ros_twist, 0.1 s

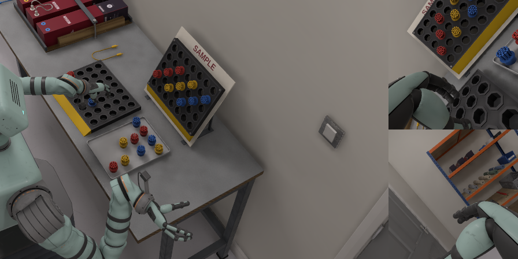R 386 -423 1234, 89 -45 -8, -46 -89 0, 81, tips 13 -10 103, 18 89 104, 3 90 105. L 482 370 898, 24 8 -97, -97 -9 -24, 37, tips 13 -15 105, 20 -64 105, 5 -64 106. Base. Camera -73 -952 2491, 40 49 -78, 85 -52 11

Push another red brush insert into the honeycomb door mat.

right_twist: {linear: {x: 0.000, y: 0.000, z: 0.000}, angular: {x: 0.00, y: 0.00, z: 0.00}}
right_gripper: {position: 0.081}
right_thumb: {thumb_x: 0.000, thumb_y: 0.000, thumb_z: 0.000}
right_index: {index_x: 0.000, index_y: 0.000, index_z: 0.000}
right_middle: {middle_x: 0.000, middle_y: 0.000, middle_z: 0.000}
left_twist: {linear: {x: 0.096, y: -0.194, z: 0.016}, angular: {x: 0.08, y: -0.24, z: -0.23}}
left_gripper: {position: 0.037}
left_thumb: {thumb_x: 0.000, thumb_y: 0.000, thumb_z: 0.000}
left_index: {index_x: 0.000, index_y: 0.000, index_z: 0.000}
left_middle: {middle_x: 0.000, middle_y: 0.000, middle_z: 0.000}
cmd_vel: {linear: {x: 0.000, y: 0.000}, angular: {z: 0.00}}
